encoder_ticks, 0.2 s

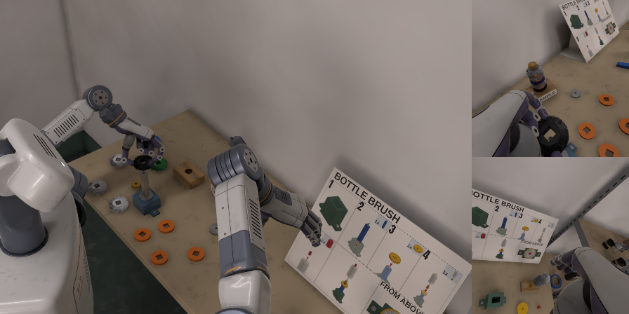R joints 111 11 -81 96 -106 97 -97, 518 59 1214, 0 0 -100, 100 0 0, 96, tips 15 -12 123, 21 106 124, 4 106 125, -13 107 122, -28 104 102. L joints -47 39 73 103 98 -85 -20, 234 572 970, 4 -42 -91, -100 -9 0, 33, tips 15 -14 111, 16 -79 111, 6 -45 62, -10 -42 56, -22 -42 51. Torso joints 725. Base. Camera 299 -742 2116, 11 75 -65, 99 -12 3
3306,2172,1122,3137,847,3149,941,96,15,-12,123,21,106,124,4,106,125,-13,107,122,-28,104,102,1512,2497,2881,3215,3162,1077,1824,33,15,-14,111,16,-79,111,6,-45,62,-10,-42,56,-22,-42,51,725,0,0,2048

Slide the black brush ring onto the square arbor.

3306,2172,1122,3136,847,3149,941,96,15,-12,123,21,106,124,4,106,125,-13,107,122,-28,104,102,1518,2486,2864,3209,3151,1089,1812,18,15,-21,110,16,-72,110,6,-45,62,-11,-42,57,-22,-42,51,725,0,0,2048
